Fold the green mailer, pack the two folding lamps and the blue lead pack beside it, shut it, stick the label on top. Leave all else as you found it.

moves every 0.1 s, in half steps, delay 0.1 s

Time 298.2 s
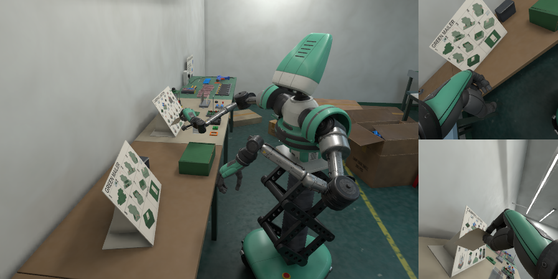C524 R461655696455547576476412541000t515541623i517551625m506545563r490543556l478542551e563627691 L516658495511599498597489477031t515476624i521431625m504430625r487430621l472428609e599639454

B496486422
B496487426
B496488433
B496489440
B497491448
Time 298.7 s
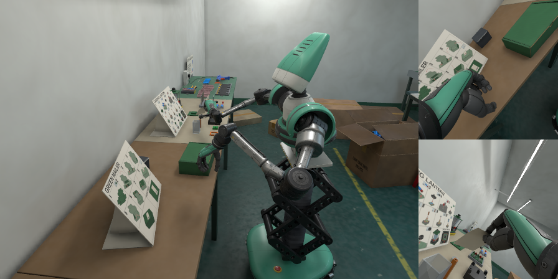C524 R500655740477547585488412546000t515541623i517551625m506545563r490543556l478542551e596627708 L499658532510599495587489452031t515476624i521431625m504430625r487430621l472428609e570639470

B498492456
B499494466
B499496477
B499498487
hold
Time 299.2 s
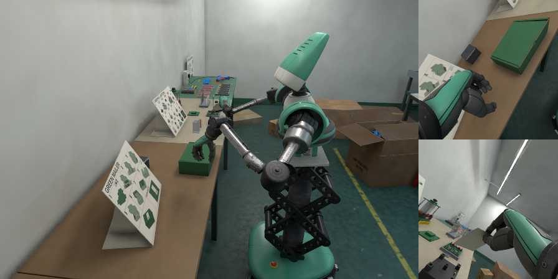C524 R523655757488547587494412547000t515541623i517551625m506545563r490543556l478542551e611627712 L495658551509599494580489441031t515476624i521431625m504430625r487430621l472428609e559639478

hold
hold
hold
hold
hold
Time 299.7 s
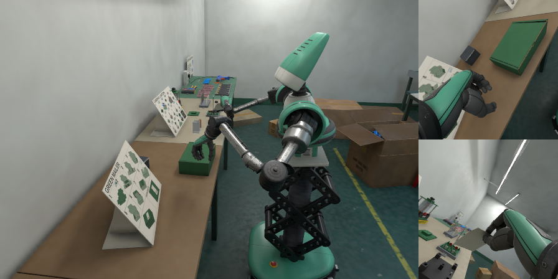C524 R523655757489547587494412547000t515541623i517551625m506545563r490543556l478542551e611627712 L495658551509599494580489441031t515476624i521431625m504430625r487430621l472428609e559639479

hold
R489500447500488500500 L489502517498512499500t500497500i500501500m500503500r500502500l500503500
R477500393500476500500 L478504533497524495500t500494500i500504500m500505500r500505500l500505500
R472502368500472500500 L473504542495532493500m500505500l500505500
R472502368500472500500 L471504541497532495500t500495500i500504500m500505500r500505500l500505500
R472502368500470500500 L473504542495532496500i500504500
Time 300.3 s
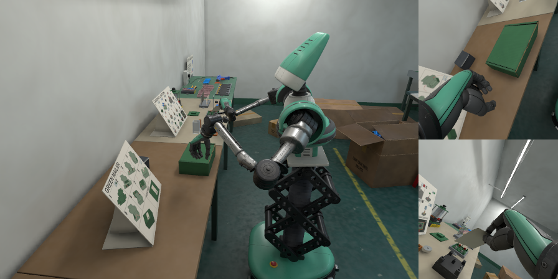C524 R518655736475547585487412546000t515541623i517551625m506545563r490543556l478542551e610630711 L491659557512599490568485429021t515471625i521435625m504435625r487434621l472433609e550642488

R472500368500470500500e475522490 L476504542495530496500t501494499i500502500
R473500369502470501500e467524486 L476504542495530496500t500499500
R470500369502470501500t504512496e464530481 L474504541497530495500t500501500i500501500
R470502369500470500500e462536477 L473504542497530495500
R470502369500470500500e458536473 L474504541497530495500
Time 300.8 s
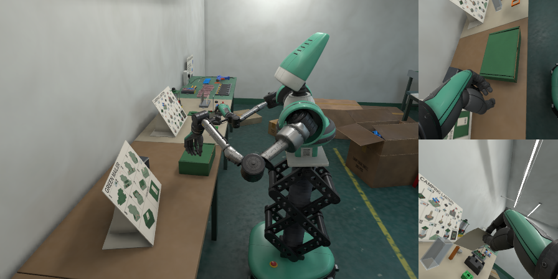C524 R509655702454547575476412540000t515541623i517551625m506545563r490543556l478542551e602637707 L484660568513598483545479413016t515468624i521438625m504437625r487437621l472435609e540640502

R473502369500470500500e456536469 L474506541495532496500
R472500371500470500500e452534463 L474504541495532496500
R472500371500470500500e451534459 L474504541497530495500
R471502372500470500500e450532456 L474506541497530495500
R469500371500470500500e450530451 L474504541495530496500
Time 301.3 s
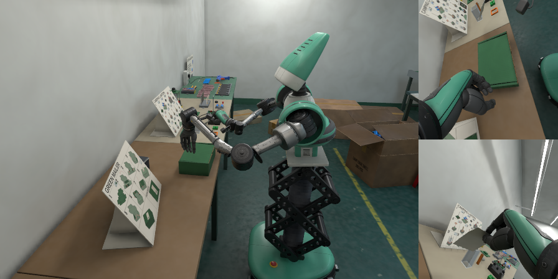C524 R501656667436547561466412533000t516541624i517551625m506545563r490543556l478542551e589646698 L477661579512596475518473405016t515469624i520438625m504437625r487437621l472435609e532635518

R469500371502470501500e450526448 L476504542497528497500
R472502371500470500500e451524446 L482506537498516499500
R471502372500470500500e453520443 L490510531498506499500
R471500372500470500500e455516442 L493512528
R473500379500472500500e459512443 L492508525
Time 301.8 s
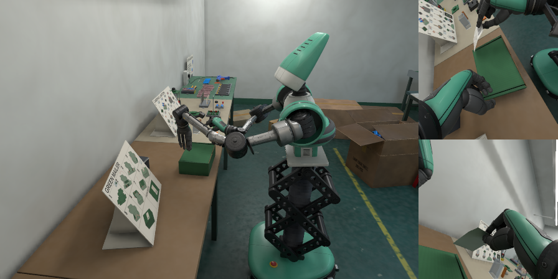C524 R492656633422547542459412522000t516541624i517551625m506545563r490543556l478542551e576652683 L473664588510595471502470405016t515469624i520438625m504437625r487437621l472435609e529630530

R484500422500480500500 L497506516
hold
L502500501
R502500504
hold
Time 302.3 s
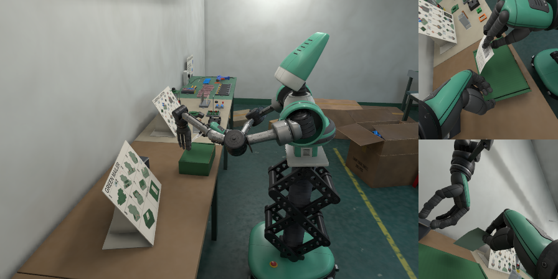C524 R489656620418547533457412517000t516541624i517551625m506545563r490543556l478542551e573653678 L472665591510595471502470404016t515469624i520438625m504437625r487437621l472435609e528630532

L500500500
R500502500
L500500500
L500500500
hold
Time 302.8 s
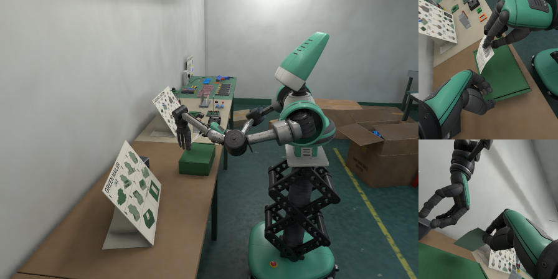C524 R489657620418547533456412518000t516541624i517551625m506545563r490543556l478542551e573653678 L472665591510595471502471404016t515469624i520438625m504437625r487437621l472435609e528630532

hold
R499516504 L502500507
R498530506497500500500 L503502515
R499538507 L505502519
R499534504 L505502519
R500530503 L504502517
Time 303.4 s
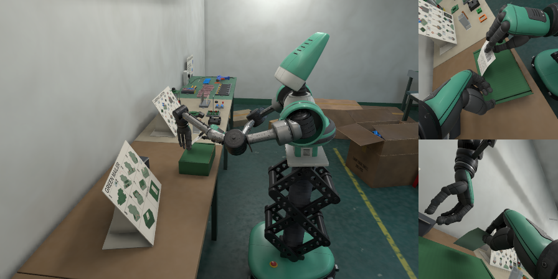C524 R488663621418547533457412519000t516541624i517551625m506545563r490543556l478542551e575655678 L473665594510595471502470404016t515469624i520438625m504437625r487437621l472435609e528630534

R501524498 L503502518
R507522498e500502497 L505502519
R514520499 L506502521
R517518498 L509506530
R517518498 L514510543
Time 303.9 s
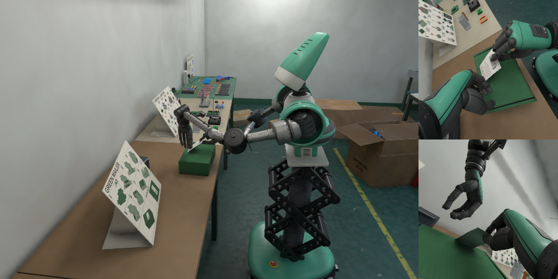C524 R490669621418547533457412519000t516541624i517551625m506545563r490543556l478542551e576657678 L474666599510595471502470404016t515469624i520438625m504437625r487437621l472435609e529630538

R514520499 L518514557
R511520499 L522518565
R511522499 L522520565
R510522498 L521522556
R507524498 L517524540
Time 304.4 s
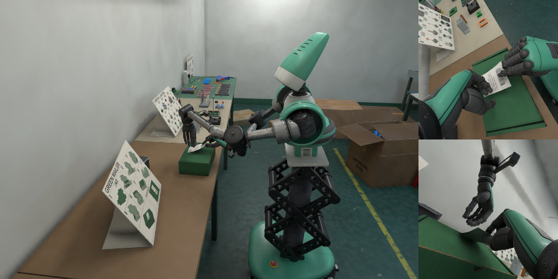C524 R494675620418547533457412519000t516541624i517551625m506545563r490543556l478542551e578659677 L479671614510595471502470405016t515469624i520438625m504437625r487437621l472435609e530631548

R504522498 L512528523
R501514498 L507528511
L503524503
L502522501
L501522498
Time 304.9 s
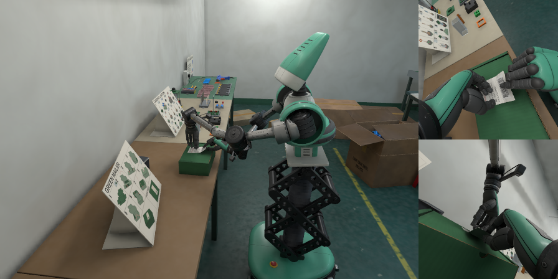C524 R494678620418547533457412519000t516541624i517551625m506545563r490543556l478542551e578660676 L481677619510595471502470404016t515469624i520438625m504437625r487437621l472435609e532633550

L501522498
R500498500 L501522498i501499501
L503518497500500500500
L501516496i501495502
Li501494502r500499501
